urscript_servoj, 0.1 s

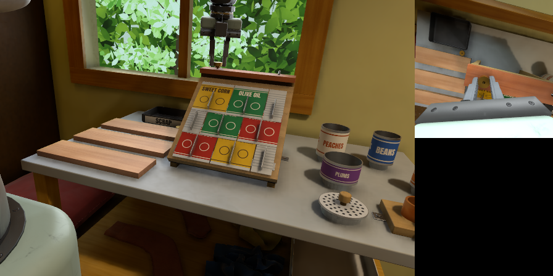R joints 1 61 -7 36 9 76 -23, 782 -25 252, 14 4 -99, 31 -95 0, 25. Torso joints 575. Base. Camera -46 -257 326, 90 27 -34, 31 -95 6
servoj([0.0110, 1.0648, -0.1232, 0.6242, 0.1631, 1.3248, -0.4087])
rq_move(196)
set_torso([0.575])
set_base([0.000, 0.000, 0.0000])

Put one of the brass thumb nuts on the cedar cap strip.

servoj([0.0140, 1.0688, -0.1161, 0.6145, 0.1566, 1.3331, -0.4497])
rq_move(255)
